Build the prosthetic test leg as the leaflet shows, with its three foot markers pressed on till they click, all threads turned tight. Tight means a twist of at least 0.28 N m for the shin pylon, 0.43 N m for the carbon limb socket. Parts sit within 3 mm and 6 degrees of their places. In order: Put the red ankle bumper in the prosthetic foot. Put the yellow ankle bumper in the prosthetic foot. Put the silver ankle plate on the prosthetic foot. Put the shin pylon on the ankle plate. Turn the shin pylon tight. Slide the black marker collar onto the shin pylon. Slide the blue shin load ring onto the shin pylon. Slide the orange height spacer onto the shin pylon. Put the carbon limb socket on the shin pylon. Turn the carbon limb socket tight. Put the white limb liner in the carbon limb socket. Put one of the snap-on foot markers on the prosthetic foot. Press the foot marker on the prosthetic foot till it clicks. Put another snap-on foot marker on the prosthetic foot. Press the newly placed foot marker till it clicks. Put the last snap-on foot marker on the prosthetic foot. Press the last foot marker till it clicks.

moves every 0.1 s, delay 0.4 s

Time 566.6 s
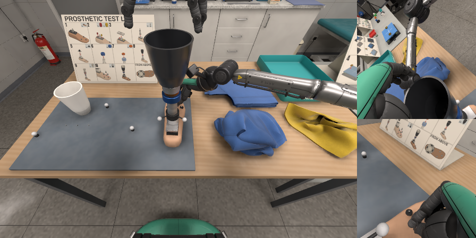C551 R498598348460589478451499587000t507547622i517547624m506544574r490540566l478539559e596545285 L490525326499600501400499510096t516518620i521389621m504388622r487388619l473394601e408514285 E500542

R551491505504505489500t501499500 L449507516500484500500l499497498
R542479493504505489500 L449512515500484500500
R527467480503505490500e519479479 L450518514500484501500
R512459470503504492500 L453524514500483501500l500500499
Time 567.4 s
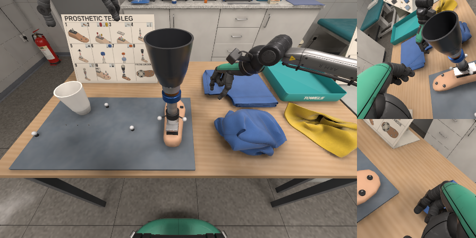C551 R536588352482598491463501593025t515519624i515574625m506544574r490540566l478539559e612536272 L446529339500600500407500464096t515517620i521389621m504389623r487388619l471390598e388520269 E500542

R493456464501502495500 L464539511501484500500l500500501e489508483
R492456464501503495500 L464539511501484500500
R493458465501503495500e497478497 L463539511501485501500
R493463470501502496500 L464539511500485501500
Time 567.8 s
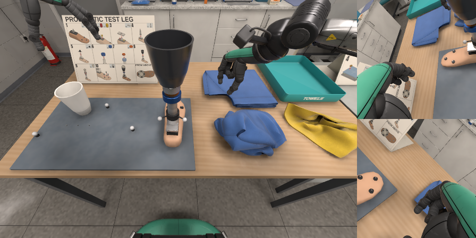C551 R536570338490599496468500595025t515520624i515574625m506544574r490540566l478539559e617530265 L428543344500600500418499443096t515517620i521389621m504389623r487388619l472391599e382526261 E500542

R495473478500501497500 L465537511500485500500
R496483486 L471532510501488500500l500499499
R498492493499500499500 L478524507501491501500
L487515504500494501500
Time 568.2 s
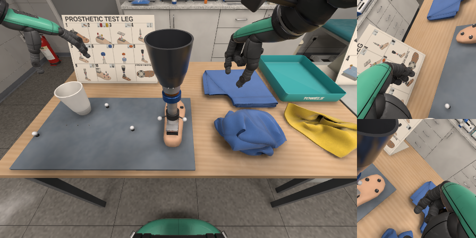C551 R533551323497600500472500596025t515520624i515574625m506544574r490540566l478539559e617522263 L412560349499600500433499425096t515517620i521389621m504389623r487388619l472391599e378530254 E500542

L495506501
L499501500l500498499
hold
hold
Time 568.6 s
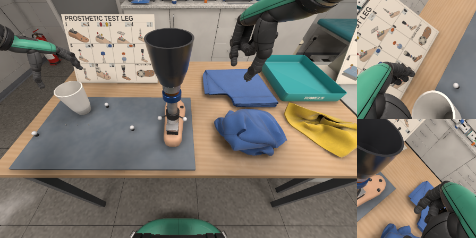C551 R532543316500600500473500596025t515520624i515574625m506544574r490540566l478539559e616517262 L400573353499600500448500414096t515517620i521389621m504389623r487388619l472392600e377534251 E500542

hold
hold
L500499499
L500498498
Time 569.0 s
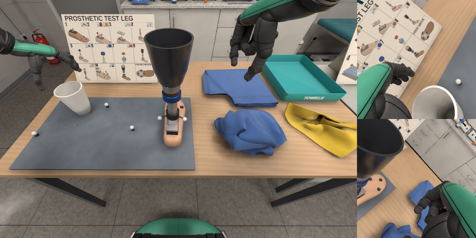C551 R532543316500600500473500596025t515520624i515574625m506544574r490540566l478539559e616517263 L398575353499600500450499413096t515517620i521389621m504389623r487388619l472392600e377534251 E500542

hold
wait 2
L501508499
L501516498
L501520498
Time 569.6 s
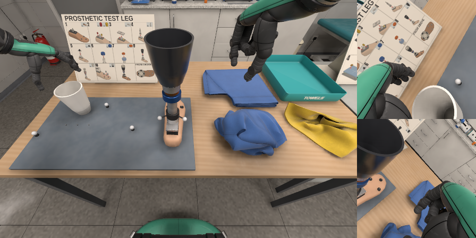C551 R532543316500600500473500596025t515520624i515574625m506544574r490540566l478539559e616517263 L398575353499600500450499413096t515517620i521389621m504389623r487388619l472391599e377534251 E500542

L500520499
L500518500
L500515500
L500509500
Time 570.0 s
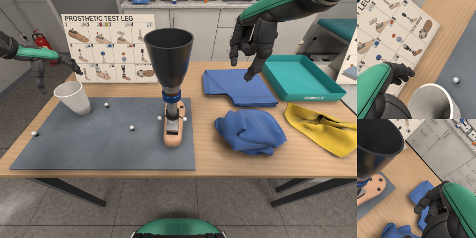C551 R532543316500600500473500596025t515520624i515574625m506544574r490540566l478539559e616517263 L398579352499600500450499413096t515517620i521389621m504389623r487388619l472391599e376535250 E500542

L500503499
hold
Lt500499501i500504502m500502501r500503502l500505504
Lt500497503i500506503m500505503r500505503l500507504
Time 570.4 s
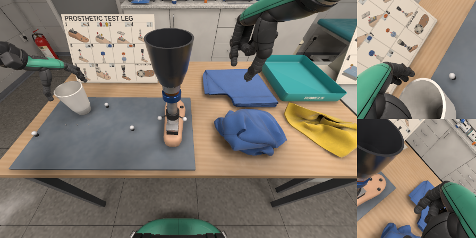C551 R532543316500600500473500596025t515520624i515574625m506544574r490540566l478539559e616517263 L398586352499600500450499413096t515517620i521389621m504389623r487388619l472391599e376536250 E500542

Lt500496503i500506503r500505502l500506504
Lt500495502i500505502m500505501r500506501l500504502
Lt500494502i500504501m500505500r500505500l500505502
Li500505501m500505500r500505500l500503501
